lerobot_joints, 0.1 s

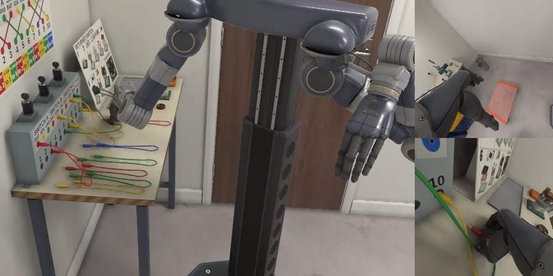R joints 63 32 74 65 -25 -38 12, -52 -697 -5, 16 -18 -97, -73 -68 0, 0, tips 18 34 106, 19 54 108, 6 43 74, -10 41 66, -22 39 60. L joints -75 -66 145 130 94 -111 14, 265 367 406, 0 0 -100, -100 0 0, 96, tips 15 12 123, 21 -106 124, 4 -106 125, -13 -107 122, -28 -104 102. Torso joints 702. Base. Camera 1074 551 885, -72 -48 -50, -58 81 5
{"right_j1.pos": 62.6, "right_j2.pos": 32.4, "right_j3.pos": 74.4, "right_j4.pos": 64.5, "right_j5.pos": -25.1, "right_j6.pos": -37.6, "right_j7.pos": 11.6, "right_grip.pos": 0, "right_thumb_x.pos": 18.0, "right_thumb_y.pos": 34.3, "right_thumb_z.pos": 106.0, "right_index_x.pos": 19.1, "right_index_y.pos": 54.0, "right_index_z.pos": 107.9, "right_middle_x.pos": 6.3, "right_middle_y.pos": 43.3, "right_middle_z.pos": 74.0, "right_ring_x.pos": -9.8, "right_ring_y.pos": 40.6, "right_ring_z.pos": 66.1, "right_little_x.pos": -21.5, "right_little_y.pos": 39.2, "right_little_z.pos": 59.7, "left_j1.pos": -75.4, "left_j2.pos": -66.3, "left_j3.pos": 145.1, "left_j4.pos": 130.1, "left_j5.pos": 94.1, "left_j6.pos": -111.1, "left_j7.pos": 13.5, "left_grip.pos": 100, "left_thumb_x.pos": 15.0, "left_thumb_y.pos": 12.0, "left_thumb_z.pos": 123.1, "left_index_x.pos": 21.1, "left_index_y.pos": -105.7, "left_index_z.pos": 124.2, "left_middle_x.pos": 4.0, "left_middle_y.pos": -106.2, "left_middle_z.pos": 125.3, "left_ring_x.pos": -12.6, "left_ring_y.pos": -106.9, "left_ring_z.pos": 121.5, "left_little_x.pos": -28.2, "left_little_y.pos": -104.4, "left_little_z.pos": 102.2, "t1.pos": 701.7, "forward.pos": 0.0, "left.pos": 0.0, "turn_left.pos": 0.0}

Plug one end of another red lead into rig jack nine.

{"right_j1.pos": 62.6, "right_j2.pos": 32.2, "right_j3.pos": 74.5, "right_j4.pos": 64.2, "right_j5.pos": -25.0, "right_j6.pos": -37.5, "right_j7.pos": 11.5, "right_grip.pos": 0, "right_thumb_x.pos": 18.0, "right_thumb_y.pos": 39.3, "right_thumb_z.pos": 104.0, "right_index_x.pos": 20.1, "right_index_y.pos": 50.0, "right_index_z.pos": 104.9, "right_middle_x.pos": 6.3, "right_middle_y.pos": 43.3, "right_middle_z.pos": 71.0, "right_ring_x.pos": -9.8, "right_ring_y.pos": 40.6, "right_ring_z.pos": 63.2, "right_little_x.pos": -20.5, "right_little_y.pos": 39.2, "right_little_z.pos": 57.7, "left_j1.pos": -75.4, "left_j2.pos": -66.4, "left_j3.pos": 145.2, "left_j4.pos": 130.2, "left_j5.pos": 94.2, "left_j6.pos": -111.1, "left_j7.pos": 13.6, "left_grip.pos": 100, "left_thumb_x.pos": 15.0, "left_thumb_y.pos": 12.0, "left_thumb_z.pos": 123.1, "left_index_x.pos": 21.1, "left_index_y.pos": -105.7, "left_index_z.pos": 124.2, "left_middle_x.pos": 4.0, "left_middle_y.pos": -106.2, "left_middle_z.pos": 125.3, "left_ring_x.pos": -12.6, "left_ring_y.pos": -106.9, "left_ring_z.pos": 121.5, "left_little_x.pos": -28.2, "left_little_y.pos": -104.4, "left_little_z.pos": 102.2, "t1.pos": 701.6, "forward.pos": 0.1, "left.pos": 0.0, "turn_left.pos": 0.0}
